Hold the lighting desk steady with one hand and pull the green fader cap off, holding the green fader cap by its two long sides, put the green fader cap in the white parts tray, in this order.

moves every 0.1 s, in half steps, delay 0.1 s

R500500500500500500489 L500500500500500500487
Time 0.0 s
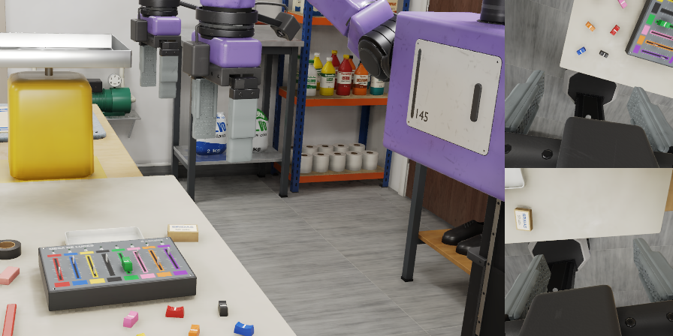C517 R463570578500600500457500590094e520509640 L495562466500600500457500590094e577493478

R501502490498496499500 L497504503501506502500
R501506475498488501490 L493510508503514505475
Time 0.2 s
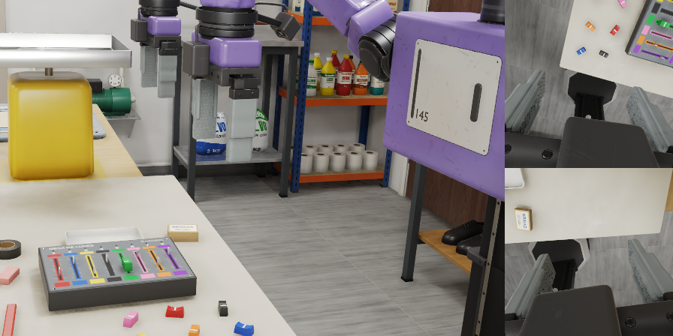C517 R463570578500600500457500590083e519509640 L495563466499600500457499591081e577493478

R499514446493474502500 L486526519504528509500
R498522414490462505489 L477540531506542516486
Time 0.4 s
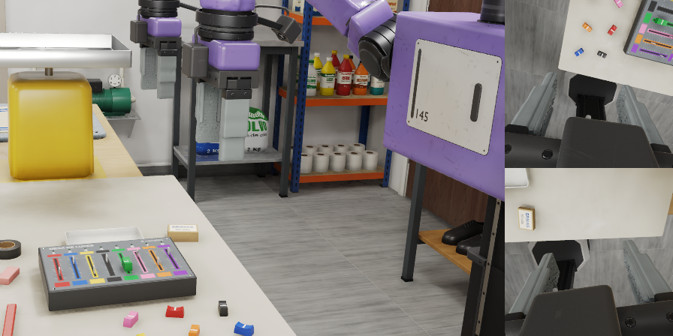C517 R463571574500600498451501587073e518509638 L494564467497600502464497593067e577493477

R497528389486452506500 L470554537507552519500
R498532379486448506490e457516440 L467558541508556521487
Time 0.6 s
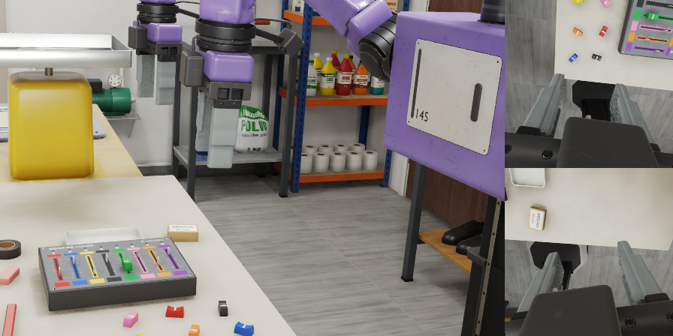C517 R463573565498600494439503579062e515510634 L491569471492600505480494598053e577493475

R501534375486448506500e458522438 L467560542510558522500
R500536377486448506489 L467560542510558522487
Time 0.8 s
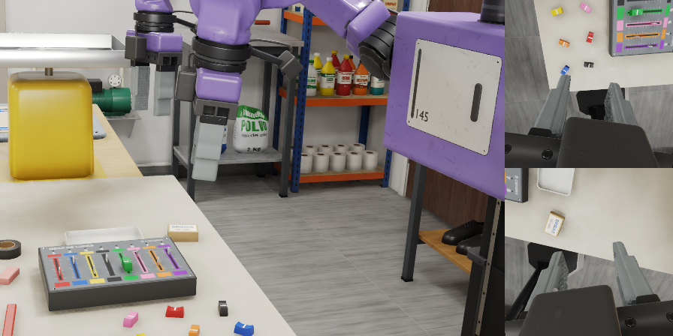C517 R463576553498600490426505568052e511511628 L488575475487599509498490600040e576495472

R500536377484448506500 L469560541508558523500
R500536377484448506490 L472560540508556523486
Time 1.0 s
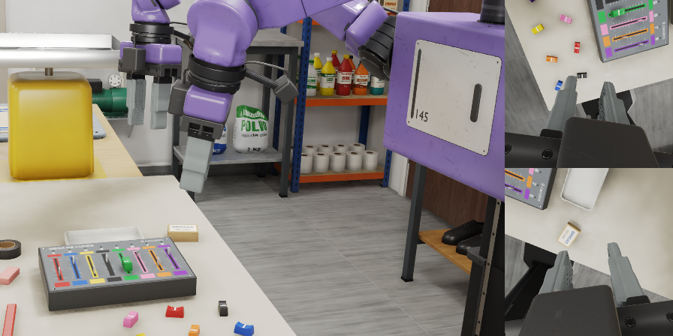C517 R463580542499599486416507554041e507514621 L485580478482597515518488598027e574498469

R500538377483448508500 L474562540510556522500
R500540377483448508489e468544422 L474564538510558522487
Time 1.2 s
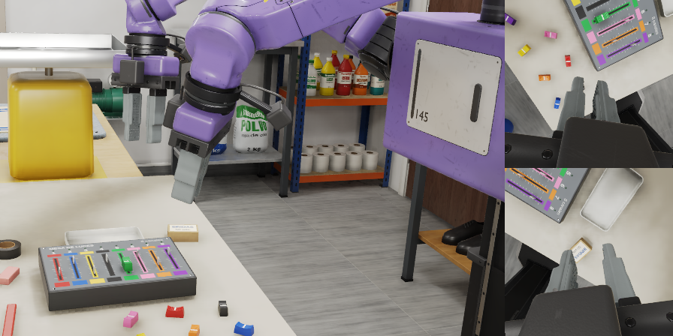C517 R463583531500598481408508540031e504516613 L483586482479595521536487593013e572502465

R500542379483448508500e471552421 L475566535510558522500
R501546382484448506500e476558416 L478566533508558523500
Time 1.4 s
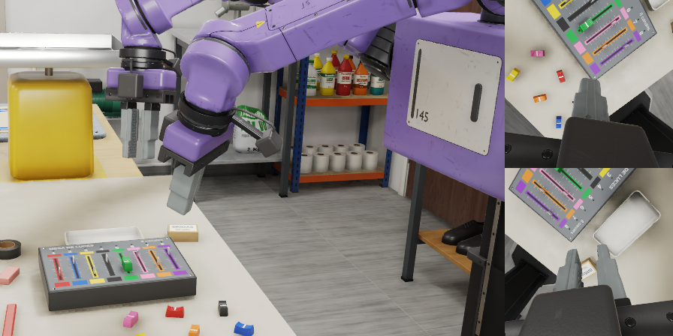C517 R463587520502597477403507523020e501521606 L480592486477593528553487584000e570508461

R502550384484448506500e483562414 L482568532508556521500
R502554386486448506500e491568408 L485568529508556521500
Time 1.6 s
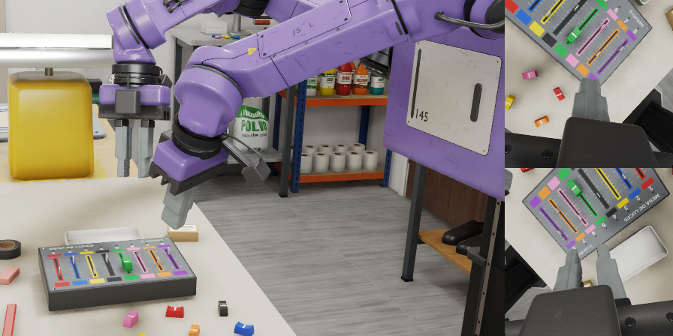C517 R463591509505596473400507507020e500526598 L478598489477591535568490572000e567514458

R502554399485448508500 L489564522510556522500
R502554420483448508500 L494554515510556524500
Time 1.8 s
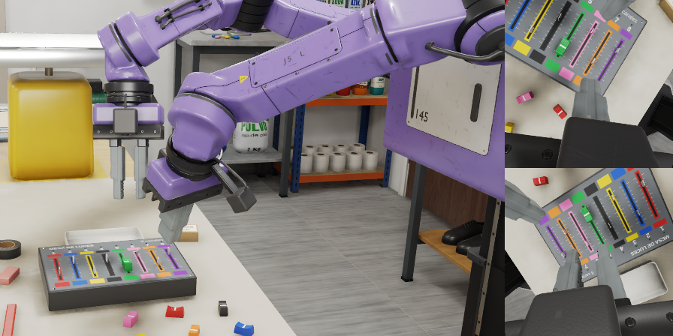C517 R463596500508595470401505490020e499533589 L477604491478588542581493559000e565521455

R503546447486456506500 L497540510509550519500
R502534471488466505500 L500526506506538516500
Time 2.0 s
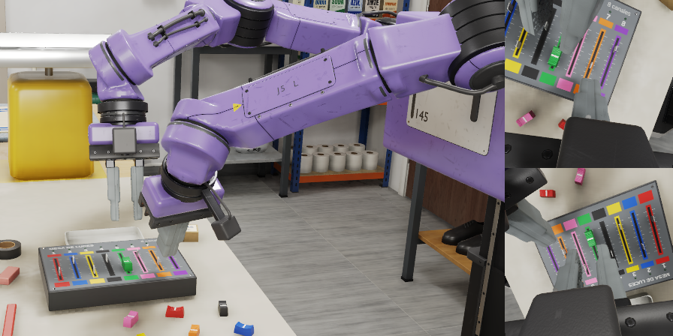C517 R463601494511594467403502475020e499538584 L477608492480585548590497544000e564528452

R501520488493480504500 L501514504504524509500
R501510498 L501506502
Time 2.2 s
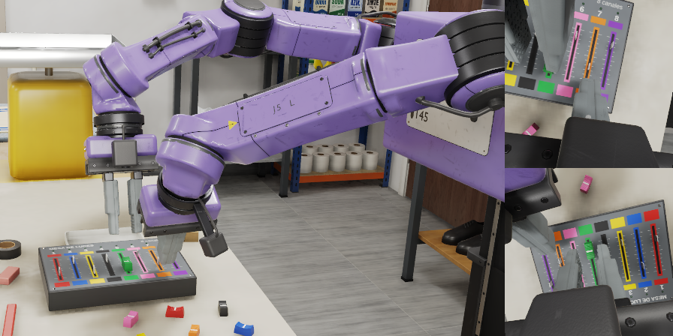C517 R463603492513593465406501467020e500540583 L477610492481584551593500536000e564531451

hold
hold
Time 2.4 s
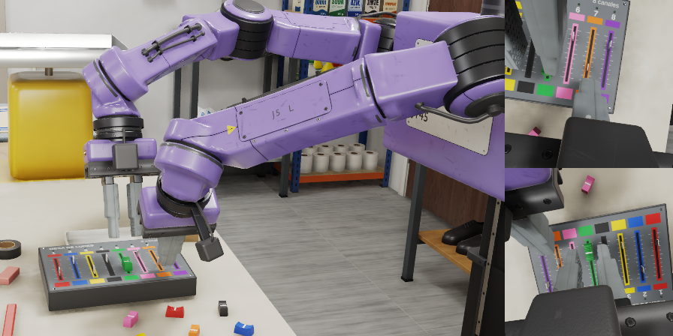C517 R463603492513593465406500466020e499541583 L477610492481584551594500534000e564532451

R500500500500500500500
L502510501
L506526502
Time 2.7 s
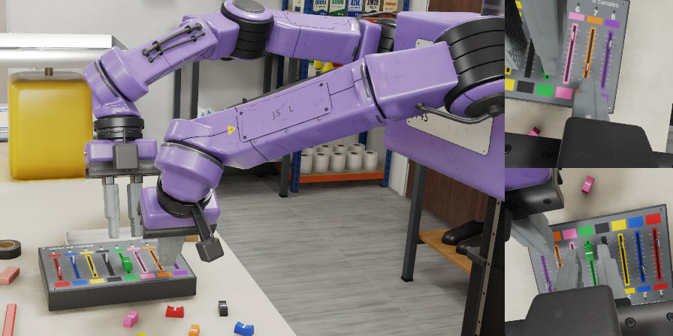C517 R463604492513593465406500466020e499541583 L477610492481584551594500534000e564532451

L506534502
L504528501
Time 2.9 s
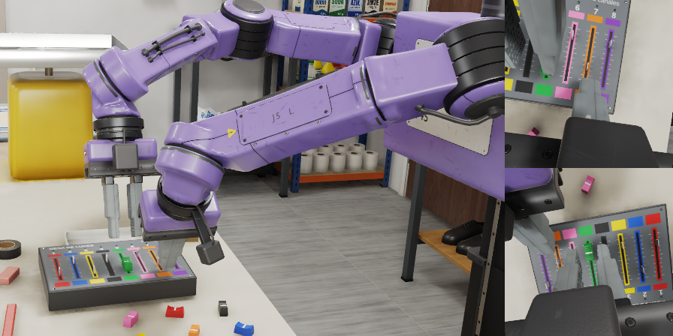C517 R463603492513593465406500466020e499541583 L478613493482584551594500534000e563533451

L502520501
hold
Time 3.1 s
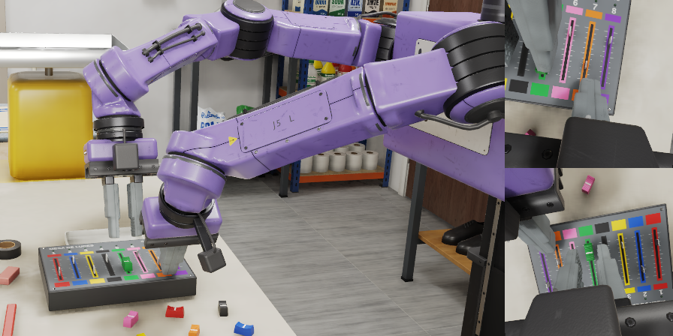C517 R464603492512593465406500466020e499540583 L478614493481584551594500535000e563534451

L500516500
hold
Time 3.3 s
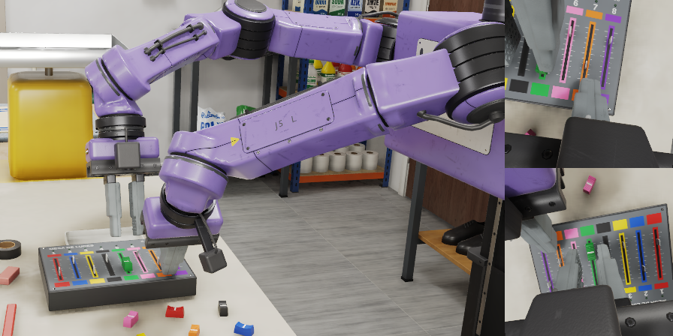C517 R464603492512593465406500466020e499541583 L478614493480583551594501535000e564534451

hold
hold
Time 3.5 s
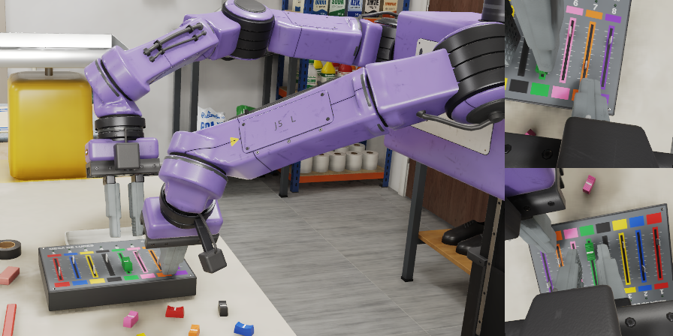C517 R464603492512593465406500466020e499541583 L478614493481584551594501535000e563534451

L502514501
hold
hold
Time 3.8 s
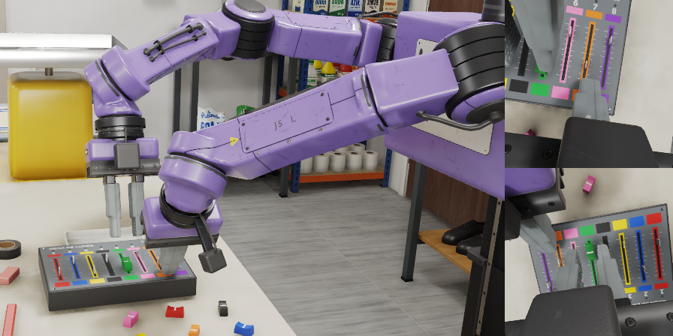C517 R464603492513593465406500466020e499541583 L478614493481584551594501535000e564534451

hold
R498504499
R499524496
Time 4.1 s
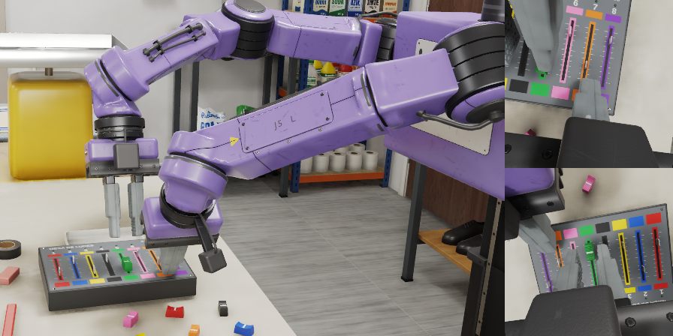C517 R464603492513593465406500466020e499541583 L478614493481584551594501535000e564534451

R502546494
R502554494
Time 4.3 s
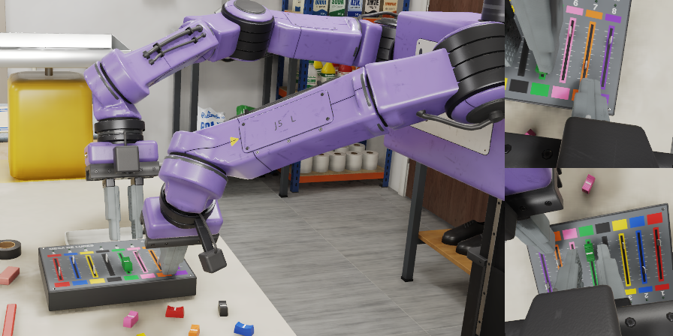C517 R464607492513593465406500466020e500542582 L478614493480584551594501535000e564534451

R501544496500498500500
R501530498
